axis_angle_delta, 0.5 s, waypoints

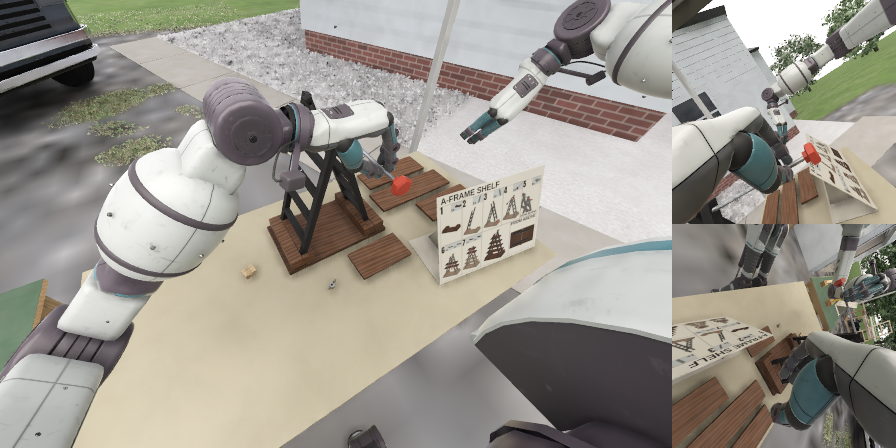R 530 -689 1119, 49 -8 -87, -22 95 -21, 44, tips 21 25 153, 29 90 155, 6 90 154. L 451 -293 1194, -2 -53 -85, -1 85 -53, 1, tips 22 -46 153, 29 -67 155, 6 -67 154. Base. Head -29 50. Camera 164 -37 1473, 56 -31 -77, -48 -88 0

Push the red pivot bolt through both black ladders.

right position: 0.0 0.0 0.0; gripper: 4.4; thumb: 0.0 0.0 0.1; index: 0.0 0.0 0.0; middle: 0.0 0.0 0.0
left position: 7.0 0.2 0.0; rotation: -0.19 -0.60 0.78 0.1; gripper: 0.0; thumb: 0.3 -2.2 -0.8; index: 0.0 1.3 -0.5; middle: 0.1 0.7 -0.3
base: 0.0 0.0 0.0
